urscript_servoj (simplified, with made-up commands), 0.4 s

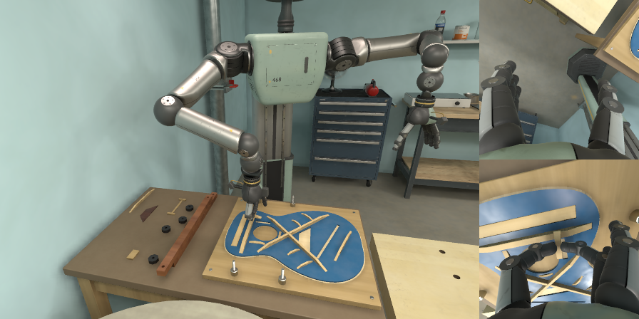R joints 60 47 -93 109 -72 -23 -1, 377 -208 54, -7 3 -100, -86 51 8, 4, tips 0 -12 129, 23 82 143, 0 9 131, -23 83 143. L joints 133 81 -137 127 -84 3 -137, 371 415 276, -1 1 -100, 0 -100 -1, 126, tips 0 76 145, 23 -74 147, 0 -74 147, -23 -74 147. Torso joints 928. Base. Camera 1226 -391 670, -90 15 -41, 17 98 -3
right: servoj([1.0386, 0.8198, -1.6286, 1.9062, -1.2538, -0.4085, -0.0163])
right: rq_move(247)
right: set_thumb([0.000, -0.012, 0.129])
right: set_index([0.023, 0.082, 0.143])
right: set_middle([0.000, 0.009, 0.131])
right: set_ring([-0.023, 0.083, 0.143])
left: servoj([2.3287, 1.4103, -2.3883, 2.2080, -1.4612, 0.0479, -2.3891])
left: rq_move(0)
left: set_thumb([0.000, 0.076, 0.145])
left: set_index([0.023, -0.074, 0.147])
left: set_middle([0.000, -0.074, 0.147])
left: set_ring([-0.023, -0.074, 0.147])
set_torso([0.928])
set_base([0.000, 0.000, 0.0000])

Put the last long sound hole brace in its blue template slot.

right: servoj([1.0479, 0.7115, -1.6419, 1.7961, -1.2551, -0.4042, -0.1252])
right: rq_move(255)
right: set_thumb([0.000, -0.009, 0.127])
right: set_middle([0.000, 0.004, 0.128])
right: set_ring([-0.023, 0.083, 0.142])
left: servoj([2.3294, 1.4115, -2.3881, 2.2091, -1.4620, 0.0480, -2.3891])
set_base([0.000, 0.000, 0.0002])
